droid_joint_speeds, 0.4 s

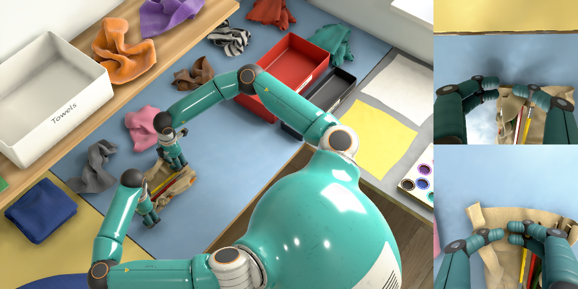R joints 125 35 -107 74 -70 65 60, 573 -26 4, 0 0 -100, -100 1 0, 4, tips 0 -11 130, 12 10 131, -12 10 131. L joints 90 63 -62 107 -100 88 59, 501 182 9, 1 -1 -100, 100 -7 1, 19, tips 0 19 129, 12 -18 131, -12 -17 131. Torso joints 363. Base. Camera -264 627 1614, 39 -41 -82, -76 -65 -4

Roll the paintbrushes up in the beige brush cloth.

[0.00, 0.00, 0.00, 0.00, 0.00, 0.00, 0.00, 0.97, 0.000, 0.000, 0.000, 0.000, 0.000, 0.000, 0.000, 0.000, 0.000, 0.02, -0.07, -0.01, -0.01, -0.01, 0.02, 0.05, 0.84, 0.000, 0.000, 0.000, 0.000, 0.000, 0.000, 0.000, 0.000, 0.000, 0.000, 0.000, 0.000, 0.000]
